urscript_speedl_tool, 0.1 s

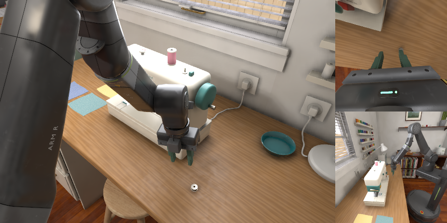R 42 580 491, 13 99 0, 93 -12 -35, 44. Camera 674, 0 63 78, 100 0 0

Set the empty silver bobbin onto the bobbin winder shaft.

speedl(in_tool([-0.069, 0.122, 0.127, 0.34, -0.13, 0.02]), a=5)
rq_move(154)
